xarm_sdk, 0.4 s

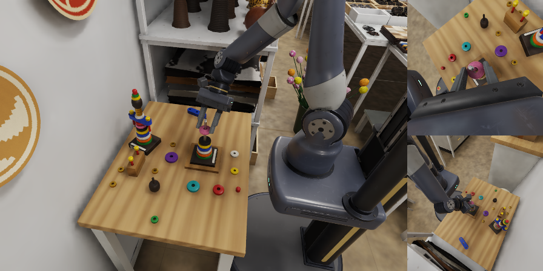R 406 -15 154, 20 56 -81, 94 -34 0, 39. Base. Camera 310 577 677, 12 -72 -68, -98 -19 2
arm.set_servo_cartesian([406.4, -15.4, 153.6, -179.7, -36.0, 70.1])
arm.set_gripper_position(301)
base.move(0.0, 0.0, 0.0)

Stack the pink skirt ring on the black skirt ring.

arm.set_servo_cartesian([406.3, -15.4, 118.7, -179.8, -35.9, 70.1])
arm.set_gripper_position(231)
base.move(-0.2, 0.0, 0.0)
